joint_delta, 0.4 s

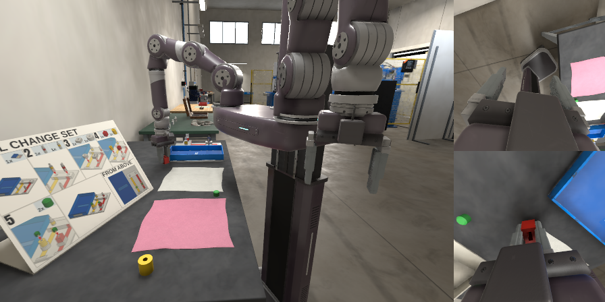R joints 49 57 8 117 -5 -2 25, 274 -431 885, 1 -1 -100, -93 -37 0, 25. L joints 66 6 15 146 1 12 -27, 142 373 1069, 0 1 -100, 64 -77 0, 94. Torso joints 833. Base. Camera 501 594 1236, -47 -83 -29, -87 49 1

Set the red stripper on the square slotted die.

R608485392592490531329475 L500478546474500502500500 T503 B500500500
